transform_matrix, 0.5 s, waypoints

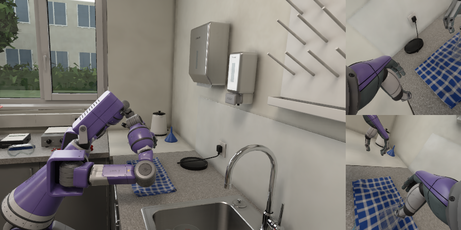R 454 68 1071, 5 15 -99, 77 63 13, 60, tips 15 9 125, 21 84 125, 4 84 125, -12 85 122. L 451 329 1073, 1 0 -100, -99 17 -1, 50, tips 15 -14 124, 21 -79 126, 4 -80 126, -12 -79 121. Camera 220 -1231 1524, 28 94 -19, 96 -28 4
right matrix: -0.641 0.766 0.054 0.454 0.764 0.629 0.146 0.068 0.078 0.135 -0.988 1.071; gripper: 0.060; thumb: 0.015 0.009 0.125; index: 0.021 0.084 0.125; middle: 0.004 0.084 0.125; ring: -0.012 0.085 0.122
left matrix: -0.170 -0.985 0.007 0.451 -0.985 0.170 -0.005 0.329 0.004 -0.007 -1.000 1.073; gripper: 0.050; thumb: 0.015 -0.014 0.124; index: 0.021 -0.079 0.126; middle: 0.004 -0.080 0.126; ring: -0.012 -0.079 0.121

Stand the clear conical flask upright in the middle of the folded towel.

right matrix: -0.641 0.766 0.054 0.462 0.764 0.629 0.146 0.026 0.078 0.135 -0.988 1.122; thumb: 0.015 0.009 0.124; middle: 0.004 0.085 0.125; ring: -0.013 0.084 0.122
left matrix: -0.170 -0.985 0.006 0.451 -0.985 0.170 -0.005 0.329 0.004 -0.007 -1.000 1.073; index: 0.021 -0.080 0.126; ring: -0.012 -0.079 0.122
